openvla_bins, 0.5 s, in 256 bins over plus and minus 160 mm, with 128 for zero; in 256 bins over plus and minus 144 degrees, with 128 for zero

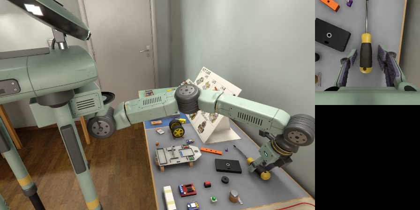R 392 235 676, -4 67 74, 97 -15 18, 56. Base. Camera 555, -5 -90 -44

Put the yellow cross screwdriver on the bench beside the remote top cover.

105 76 90 126 134 126 171 128 128 128
